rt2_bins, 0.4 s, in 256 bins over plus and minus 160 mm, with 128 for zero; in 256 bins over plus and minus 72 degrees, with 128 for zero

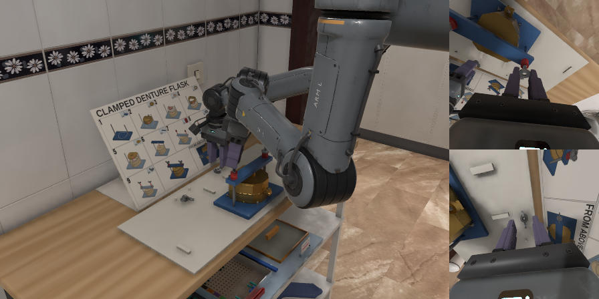R 539 -61 52, 1 0 -100, 100 0 1, 35. L 375 74 161, 19 8 -98, -36 93 0, 21. Base. Camera -168 791 633, 56 -70 -44, -78 -62 -1

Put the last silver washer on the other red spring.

0 128 128 128 128 128 128 159 128 128 127 132 116 127 254 128 128 128
